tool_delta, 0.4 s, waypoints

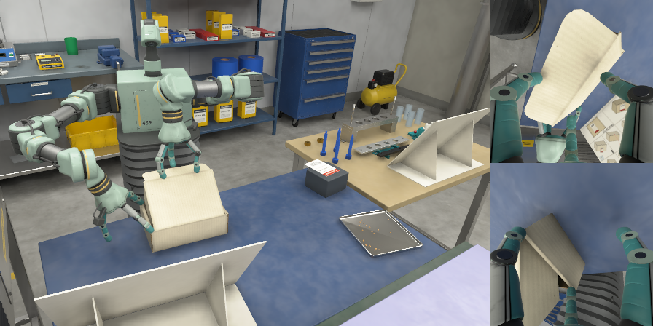R -302 694 898, 40 90 19, -76 21 61, 142, tips 0 -82 147, 71 40 146, -71 41 146. L -182 569 1010, 7 98 -16, 99 -9 -9, 99, tips 0 58 147, 50 -29 147, -50 -29 147. Base. Camera 764, 2 47 88, 100 -4 0

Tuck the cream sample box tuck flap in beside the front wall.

R506505513497504501491t500520505i499500500m533484507 L503499535500500500501t500500500i501500500m499499500 B500500500
